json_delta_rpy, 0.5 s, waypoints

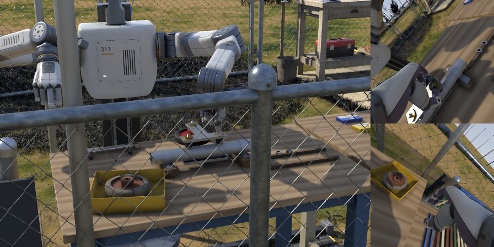R 609 -205 223, 0 0 -100, 100 0 0, 45, tips 15 17 124, 24 76 126, 6 77 125, -10 40 66, -21 39 59. L 574 272 100, 0 0 -100, 96 -27 0, 14, tips 21 -26 107, 17 -66 108, 6 -45 62, -10 -43 56, -22 -42 51. Base. Camera 2090 -86 651, -94 16 -31, 17 98 -2

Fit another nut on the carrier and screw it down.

{"right": {"position": {"x": 0.1, "y": 0.0, "z": 0.3}, "grip": 0.46, "thumb": {"thumb_x": 0.1, "thumb_y": 0.1, "thumb_z": 0.0}, "index": {"index_x": 0.0, "index_y": -0.1, "index_z": 0.0}, "middle": {"middle_x": 0.0, "middle_y": -0.1, "middle_z": 0.0}, "ring": {"ring_x": 0.0, "ring_y": 0.1, "ring_z": -0.7}, "little": {"little_x": 0.2, "little_y": 0.1, "little_z": -0.8}}, "left": {"position": {"x": 0.1, "y": 3.3, "z": 37.5}, "rotation": {"roll": 0.0, "pitch": 0.0, "yaw": 14.7}, "grip": 0.14, "thumb": {"thumb_x": -3.1, "thumb_y": -0.8, "thumb_z": 0.0}, "index": {"index_x": -0.2, "index_y": -0.2, "index_z": 0.1}, "middle": {"middle_x": 0.0, "middle_y": 1.0, "middle_z": 9.9}, "ring": {"ring_x": 0.1, "ring_y": 2.4, "ring_z": 7.3}, "little": {"little_x": 1.1, "little_y": 3.1, "little_z": 7.5}}, "base": {"forward": 0.0, "left": 0.1, "turn_left": 0.0}}
